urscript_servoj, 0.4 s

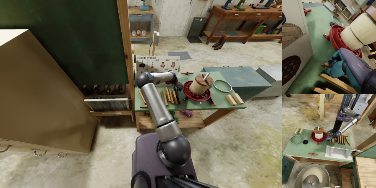R joints -20 77 -58 78 29 40 67, 605 -226 24, 0 0 -100, 0 -100 0, 0, tips 15 36 124, 16 56 125, 7 44 72, -10 40 64, -21 39 58. Torso joints 696. Base. Camera 17 152 772, 59 -2 -81, -3 -100 0
servoj([-0.3527, 1.3355, -1.0060, 1.3530, 0.5048, 0.7031, 1.1755])
rq_move(255)
set_thumb([0.015, 0.036, 0.124])
set_index([0.016, 0.056, 0.125])
set_middle([0.007, 0.044, 0.072])
set_ring([-0.010, 0.040, 0.064])
set_little([-0.021, 0.039, 0.058])
set_torso([0.696])
set_base([0.000, 0.000, 0.0000])

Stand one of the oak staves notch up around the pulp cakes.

servoj([-0.3725, 1.2638, -1.0327, 1.3909, 0.4817, 0.7315, 1.1454])
set_thumb([0.016, 0.044, 0.122])
set_index([0.017, 0.048, 0.123])
set_middle([0.007, 0.044, 0.068])
set_ring([-0.010, 0.040, 0.060])
set_little([-0.020, 0.039, 0.055])
set_base([0.000, 0.000, 0.0001])
